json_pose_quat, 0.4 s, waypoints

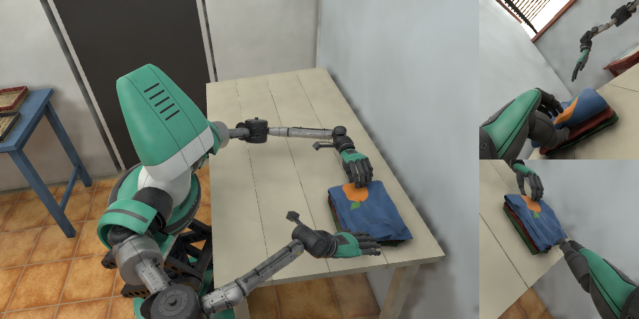R 629 -63 885, 10 2 -99, 71 70 9, 30, tips 56 104 74, 26 143 97, 4 154 102, -17 145 97, -40 123 85. L 651 270 857, 31 -67 -68, -29 61 -74, 30, tips 15 -24 124, 21 -69 126, 4 -69 125, -13 -70 122, -28 -72 109. Base. Camera 606 -648 1751, -29 71 -65, 95 29 -11
{"right": {"position": [0.629, -0.063, 0.885], "rotation": [0.041, 0.388, 0.920, 0.030], "gripper": 0.030, "thumb": [0.056, 0.104, 0.074], "index": [0.026, 0.143, 0.097], "middle": [0.004, 0.154, 0.102], "ring": [-0.017, 0.145, 0.097], "little": [-0.040, 0.123, 0.085]}, "left": {"position": [0.651, 0.270, 0.857], "rotation": [0.084, -0.202, 0.893, -0.393], "gripper": 0.030, "thumb": [0.015, -0.024, 0.124], "index": [0.021, -0.069, 0.126], "middle": [0.004, -0.069, 0.125], "ring": [-0.013, -0.070, 0.122], "little": [-0.028, -0.072, 0.109]}, "base": [0.000, 0.000, 0.000]}

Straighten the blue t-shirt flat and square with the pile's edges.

{"right": {"ring": [-0.017, 0.145, 0.098]}, "left": {"position": [0.638, 0.299, 0.867], "rotation": [0.084, -0.211, 0.896, -0.382], "gripper": 0.031, "index": [0.021, -0.069, 0.125], "little": [-0.027, -0.072, 0.109]}}
